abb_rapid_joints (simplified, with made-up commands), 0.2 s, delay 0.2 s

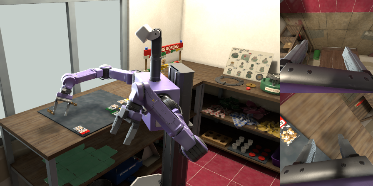R joints 91 54 93 96 75 74 -70, 602 -178 875, 33 40 -86, 94 -7 33, 61. L joints 154 106 73 132 -33 -150 104, 356 445 1031, 47 17 -87, -34 94 0, 94. Torso joints 612. Base. Camera 561 1406 1621, -27 -89 -37, -96 28 1
T_ROB_R: MoveAbsJ [91.0,53.8,92.9,95.9,74.9,73.9,-69.5], v10, fine, tool0;
T_ROB_R: g_MoveTo 60.9;
T_ROB_L: MoveAbsJ [154.0,106.2,72.7,132.2,-33.3,-149.7,104.0], v10, fine, tool0;
T_ROB_L: g_MoveTo 94.0;
Set_torso [612.0];
Set_base [0.0,0.0,0.0];

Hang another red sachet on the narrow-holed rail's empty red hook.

T_ROB_R: MoveAbsJ [96.4,49.8,87.3,99.1,69.8,83.7,-73.7], v150, fine, tool0;
T_ROB_R: g_MoveTo 69.8;
